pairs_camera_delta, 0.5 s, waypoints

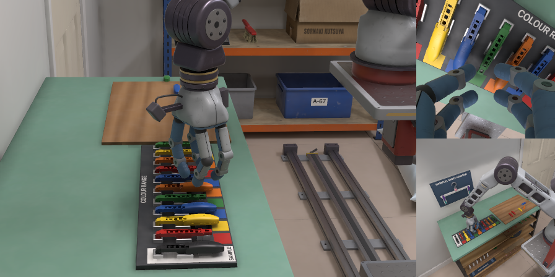R -13 54 1035, 1 92 40, -57 -33 76, 20, tips 18 -18 147, 18 18 147, -18 18 147, -18 -18 146. Base. Camera 511, 2 -92 -38

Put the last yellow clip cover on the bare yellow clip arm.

position x=-3 y=-51 z=+123 rotation rx=+0.5 ry=-34.5 rz=-13.9 grip=+1 thumb thumb_x=+0 thumb_y=+0 thumb_z=+0 index index_x=+0 index_y=+1 index_z=+0 middle middle_x=+0 middle_y=+1 middle_z=+0 ring ring_x=+0 ring_y=+0 ring_z=+0 | base forward=+0 left=+0 turn_left=+0.0
